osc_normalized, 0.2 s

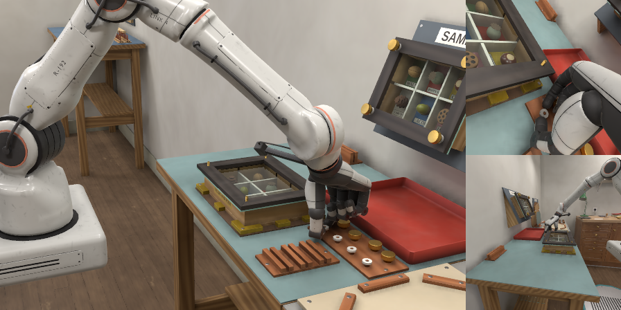R 615 -223 3, 1 -1 -100, 82 58 0, 8, tips 25 45 155, 25 88 156, 9 61 105, -14 57 94, -30 55 85. Base. Camera 13 -1145 555, 37 87 -33, 92 -39 1

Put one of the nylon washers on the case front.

[0.000, 0.000, 0.000, 0.000, 0.000, 0.000, 0.98, -0.006, 0.022, 0.000, 0.004, -0.028, 0.002, 0.000, 0.000, 0.000, 0.000, 0.000, 0.000, 0.000, 0.000, 0.000, 0.000, 0.000, 0.000]
